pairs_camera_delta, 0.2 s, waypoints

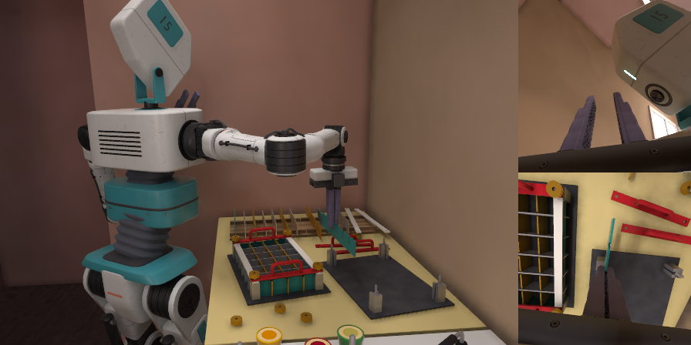R 216 151 1156, 3 98 22, 98 -6 18, 2. L -229 -261 1327, 48 -65 -59, -76 2 -64, 30. Base. Camera 1347, -3 -98 -21

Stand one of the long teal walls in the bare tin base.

R: position x=+8 y=+12 z=-49 rotation rx=-0.4 ry=-0.8 rz=-0.4 grip=-2 | L: position x=+0 y=+0 z=+0 | base forward=+0 left=+0 turn_left=+0.0
